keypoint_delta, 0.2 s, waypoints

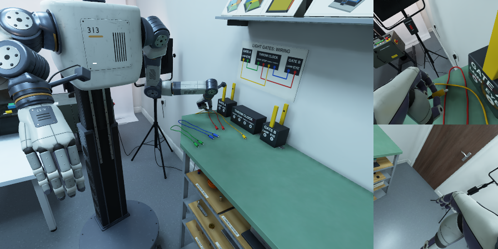R -228 284 338, 0 100 0, 67 0 -75, 96, tips 15 -12 123, 21 106 124, 4 106 125, -13 107 122, -28 104 102. L 156 515 1234, 25 97 7, 53 -7 -84, 2, tips 18 -34 106, 18 -57 108, 7 -46 62, -10 -43 56, -22 -42 51. Base. Camera 546, 2 45 90, 100 -5 0

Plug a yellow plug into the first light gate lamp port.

R500500500 L508500504497500504502500496t501495498i501505498m500500500r500500500l501501500 B500500500
